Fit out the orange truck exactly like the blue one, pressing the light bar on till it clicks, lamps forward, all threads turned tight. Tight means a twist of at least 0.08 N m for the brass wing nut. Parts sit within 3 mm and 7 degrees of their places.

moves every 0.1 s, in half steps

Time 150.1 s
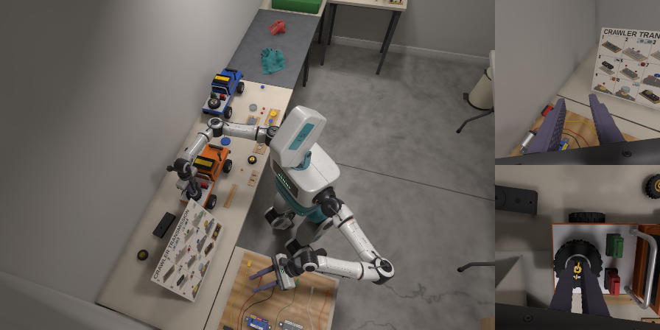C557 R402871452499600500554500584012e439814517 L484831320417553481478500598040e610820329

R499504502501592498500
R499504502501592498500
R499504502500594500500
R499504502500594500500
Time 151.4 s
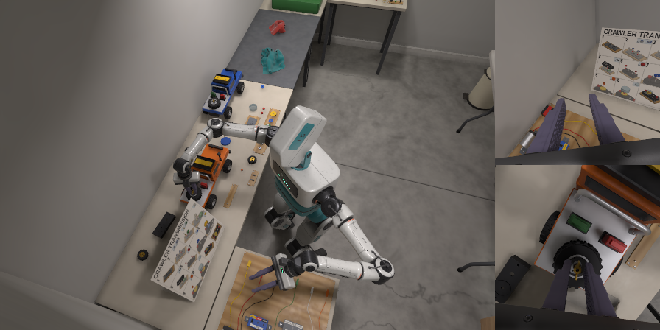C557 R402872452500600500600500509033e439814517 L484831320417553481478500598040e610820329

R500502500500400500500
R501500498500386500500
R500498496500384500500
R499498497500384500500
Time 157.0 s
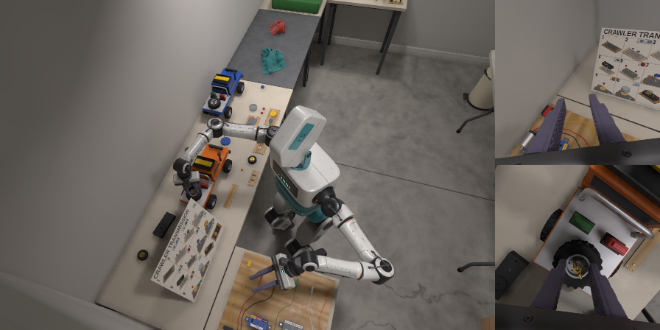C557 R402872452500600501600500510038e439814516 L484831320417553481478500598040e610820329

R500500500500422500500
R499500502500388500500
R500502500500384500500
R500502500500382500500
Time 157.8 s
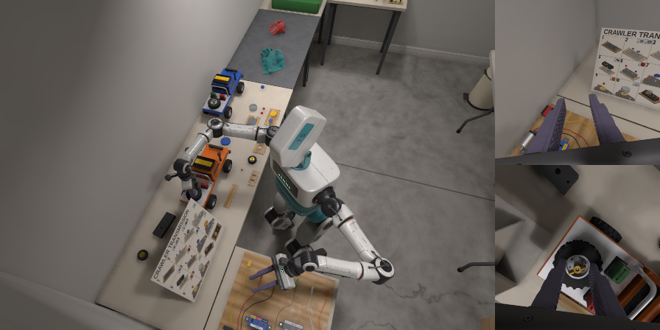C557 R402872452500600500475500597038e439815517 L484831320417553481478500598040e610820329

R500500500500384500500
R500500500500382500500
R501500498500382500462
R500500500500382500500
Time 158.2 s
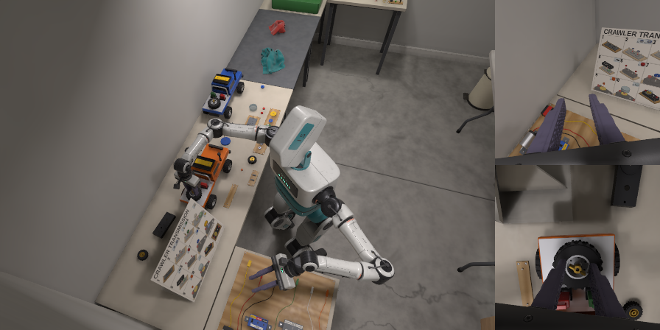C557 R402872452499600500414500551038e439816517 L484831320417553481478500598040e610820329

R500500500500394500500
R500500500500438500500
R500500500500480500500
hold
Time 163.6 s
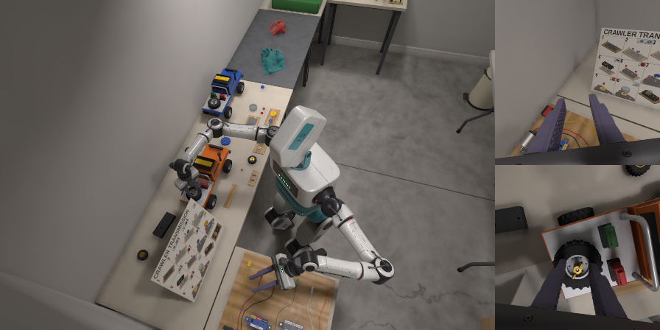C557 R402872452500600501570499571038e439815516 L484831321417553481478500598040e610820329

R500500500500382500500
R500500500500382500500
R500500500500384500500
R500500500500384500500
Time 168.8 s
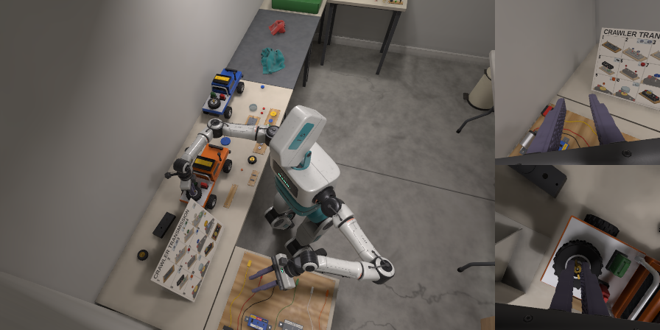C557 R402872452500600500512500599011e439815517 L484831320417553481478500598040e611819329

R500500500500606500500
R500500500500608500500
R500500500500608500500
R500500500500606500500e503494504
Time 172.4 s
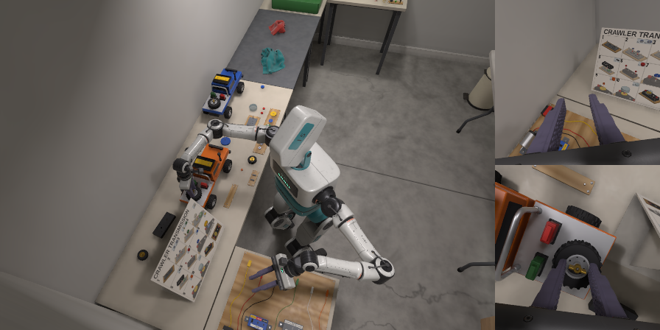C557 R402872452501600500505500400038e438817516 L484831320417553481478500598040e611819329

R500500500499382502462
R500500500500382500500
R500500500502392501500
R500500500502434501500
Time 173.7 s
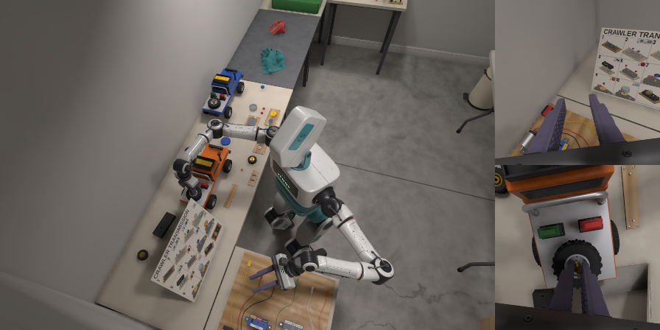C557 R402872452501600500579500439011e438816516 L484831320417553481478500598040e610820329

R499502502500538500500
R499502502500574500500
R500502500500574500500
R500502500500560500500
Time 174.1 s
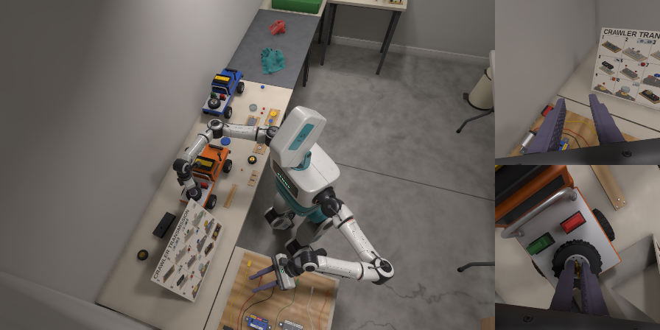C557 R402872452501600500548500413011e438816516 L484831320417553481478500598040e610820329

R500502500500554500500
R500502500500554500500
R500502500500552500500
R500502500500552500500
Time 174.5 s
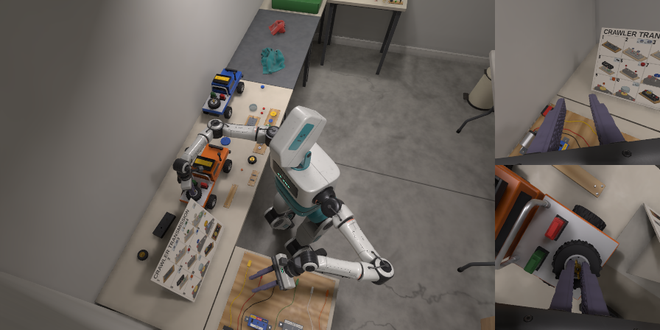C557 R402872452501600500504500400011e438816516 L484831320417553481478500598040e610820329

R500502500500552500500
R500502500500552500500
R498502499500554500500
R498502499500552500500
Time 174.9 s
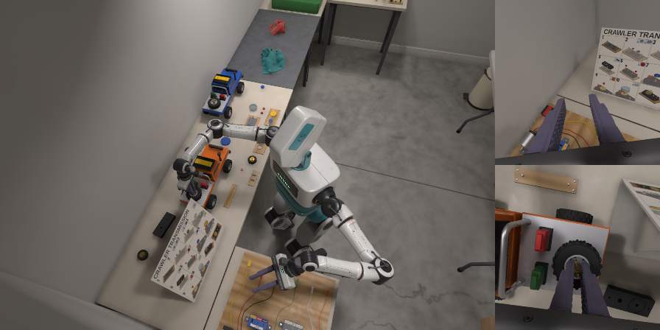C557 R402872452501600500465500406011e438816516 L484831321417553481478500598040e610820329

R498502499500538500500
R500500500500496500500
hold
hold
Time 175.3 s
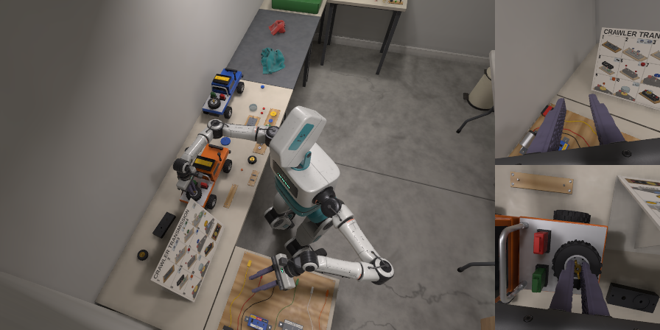C557 R402872452501600500463500407012e438817516 L484831320417553481478500598040e610820329

hold
hold
R498500499500502500516
hold
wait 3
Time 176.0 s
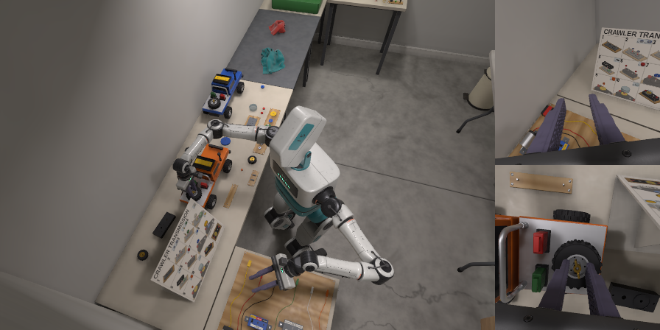C557 R402872452501600500463500407028e438817516 L484831320417553481478500598040e610820329

hold
hold
R502488501
R502472501
R513456506
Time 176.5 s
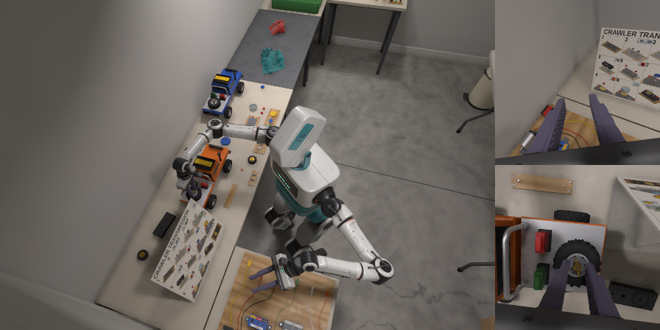C557 R402869452501600500463500407028e438815516 L484831321417553481478500598040e610820329

R530446512
R549436522
R564424529e516458541
R568422533e523440544
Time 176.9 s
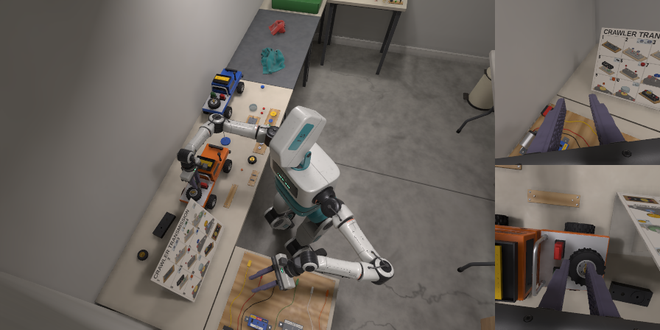C557 R410857455500600500463500407028e441809523 L484831320417553481478500598040e610820329

R568426533e528436543
R557442525e523454531
R539460517e515470519
R520480510e507486508
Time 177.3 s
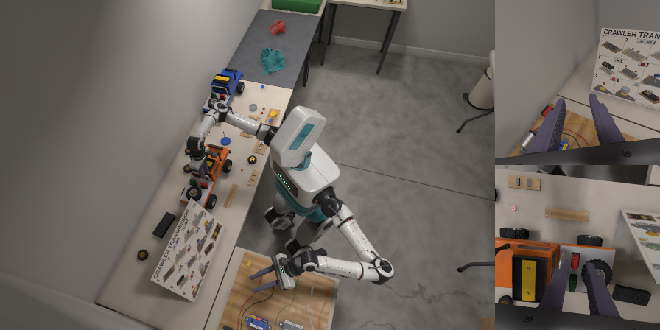C557 R424842462500600500463499407028e446799530 L484831321417553481478500598040e610820329

Re504492502
hold
hold
hold
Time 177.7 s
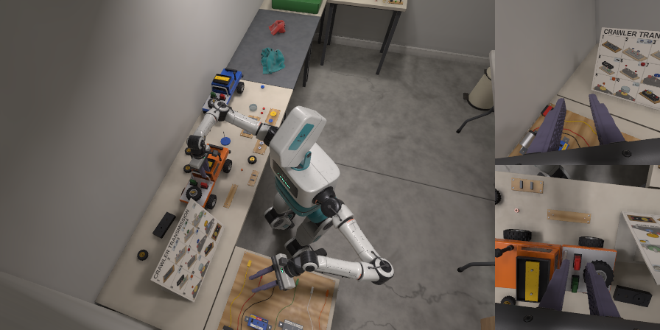C557 R425841462501600500463500407028e446798530 L484831320417553481478500598040e610820329

hold
hold
hold
hold
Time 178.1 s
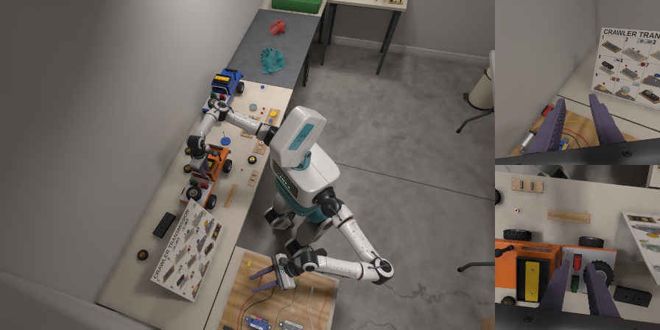C557 R425841462501600500463500407028e446798530 L484831320417553481478500598040e610820329

hold
hold
hold
hold
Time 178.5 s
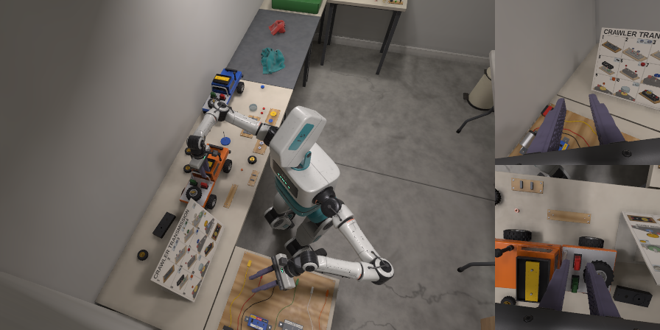C557 R425841462501600500463500407028e446798530 L484831320417553481478500598040e610820329

done
